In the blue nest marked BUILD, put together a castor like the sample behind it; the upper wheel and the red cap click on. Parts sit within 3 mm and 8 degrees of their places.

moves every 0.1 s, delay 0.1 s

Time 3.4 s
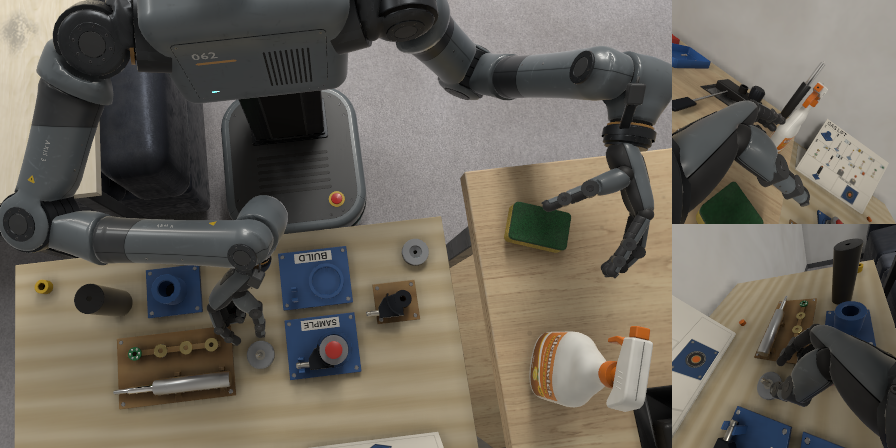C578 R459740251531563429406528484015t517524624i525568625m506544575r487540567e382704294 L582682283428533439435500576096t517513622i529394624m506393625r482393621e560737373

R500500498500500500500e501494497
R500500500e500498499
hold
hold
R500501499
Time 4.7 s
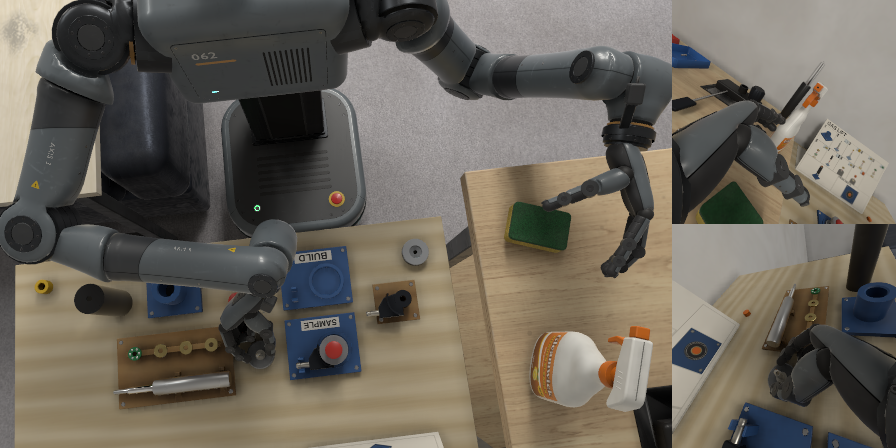C578 R462746243531564430405529484015t517524624i525568625m506544575r487540567e387696288 L582681283428533439435500576096t517513622i529394624m506393625r482393621e560737373

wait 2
Rt500507500i500496500
Re500494498
R500499500i500496500
Rt500505499i500496500
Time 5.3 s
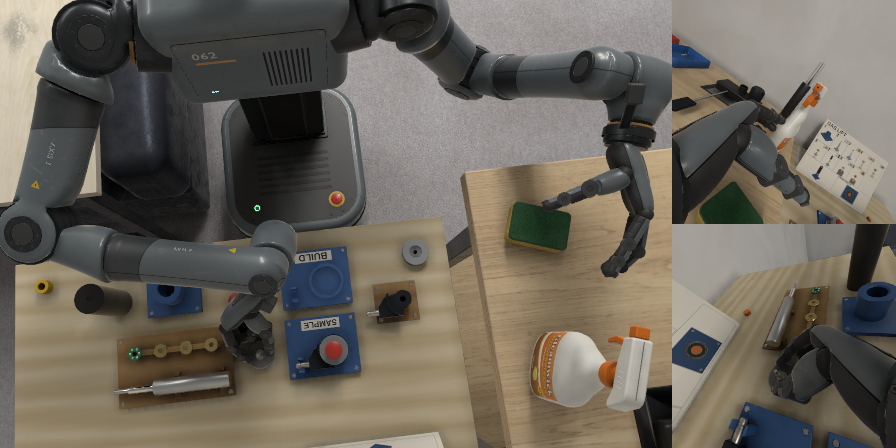C578 R462746243531564430406529484009t517529624i525565625m506544575r487540567e388695287 L582681283428533439435500576096t517513622i529394624m506393625r482393621e560737373

Rt500505500i500496500
Ri500496500
Rt500504500i500496500
Rt500505500i500496500
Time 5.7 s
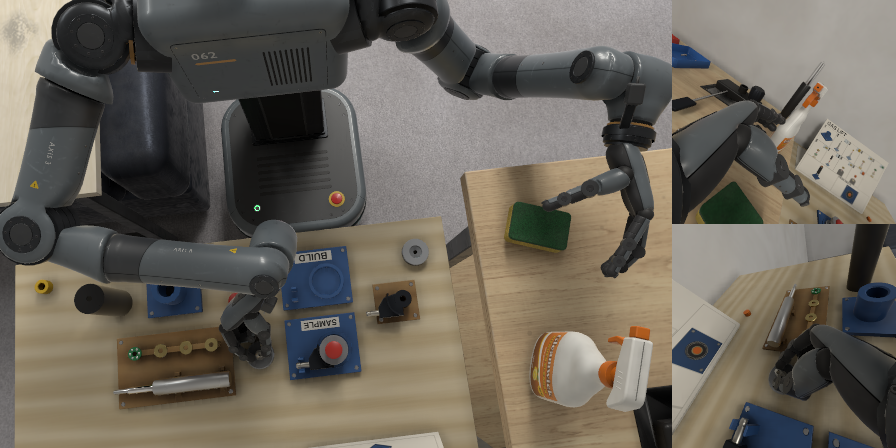C578 R462746243531564430405529484001t517535624i525560625m506544575r487540567e388694287 L582681283428533439435500576096t517513622i529394624m506393625r482393621e560737373

Rt500505500i500495500
Rt500503499i500497499m500500499r500500499
Rt501507497i500493497m500500497r500500497
Rt501510496i499490496
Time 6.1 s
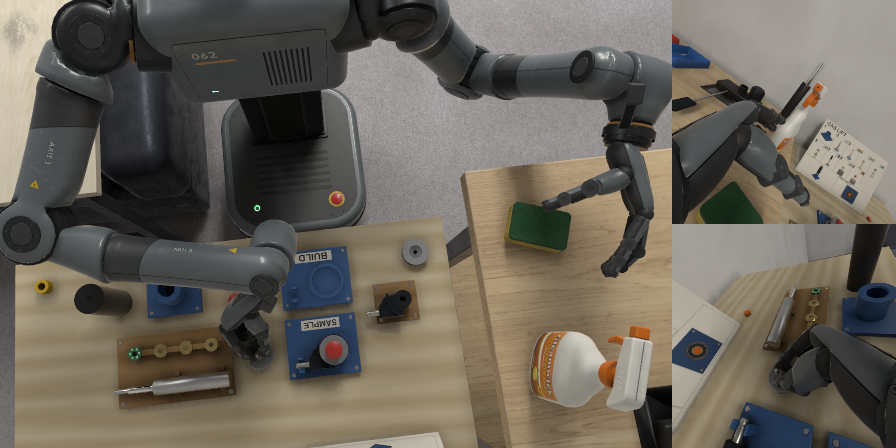C578 R462746243531564430406529484000t517537624i524558626m506544575r487540567e388694287 L582681283428533439435500576096t517513622i529394624m506393625r482393621e560737373

R500500500500499500500m500500497r500500497
R500495500t502510497i499490496m500500497r500500497e499493498
R500488501500498500500m500500497r500500497e496487497
R502480502500496500500m500500497r500500497e496480496
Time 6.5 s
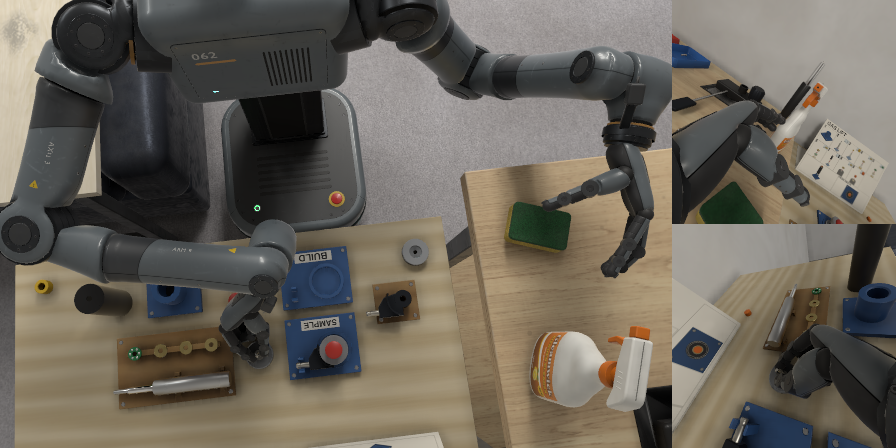C578 R462745243532564430406529483000t516538623i524557625m506544571r487540563e388693287 L582681283428533439435500576096t517513622i529394624m506393625r482393621e560737373

R505475506500495500500e498472494
R511473513500493500500m500500497r500500497e503468493
R518474520500491500500e508465492
R524479527500490500500t504510497m500500497r500501498e516465491
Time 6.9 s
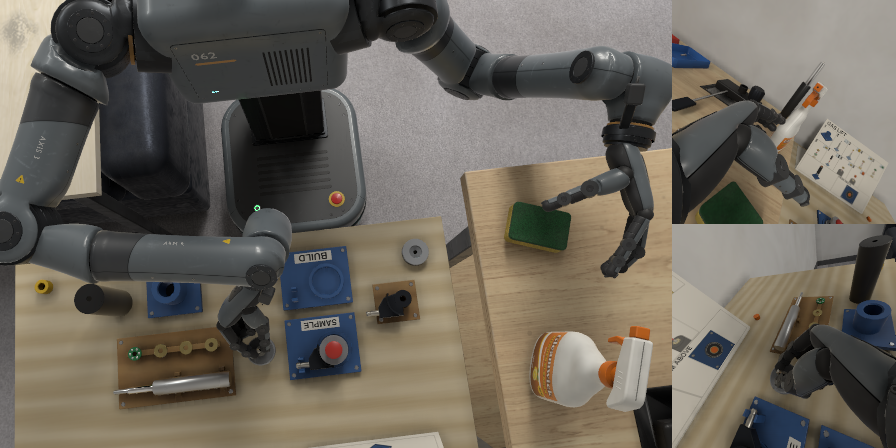C578 R465736246537564433407529476000t515538623i524557624m506544568r487540560e387682285 L582681283428533439435500576096t517513622i529394624m506393625r482393621e560737373

R529487533500489500500e524470492 Le500501500
R531494536500488500500m500501498r500501499e527479493
R531499536500489500500e529490494
R530504534500490500500e534490495
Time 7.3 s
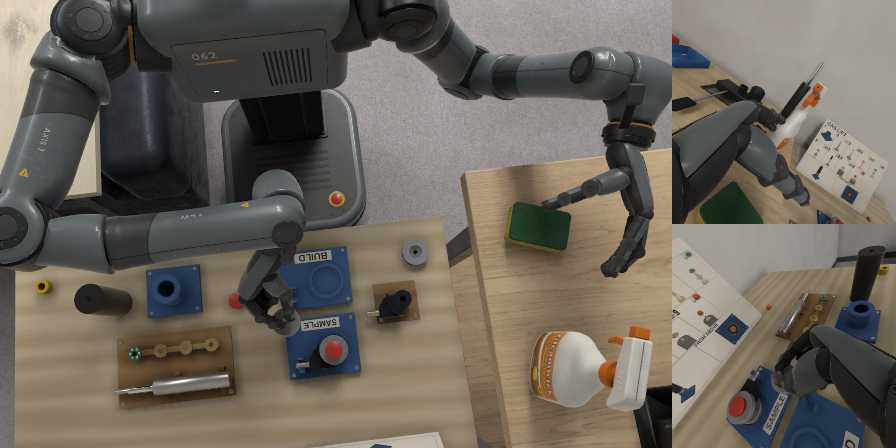C578 R477729259548564440412529461000t516539623i524556624m506544565r487541558e397670281 L582682283428533439435500576096t517513622i529394624m506393625r482393621e560737373

R528508532500491500500m500500499r500501499e537493497
R523513527e536494498 Le499499501
R518516520500498500500e532500500
R511517511 Le498499501
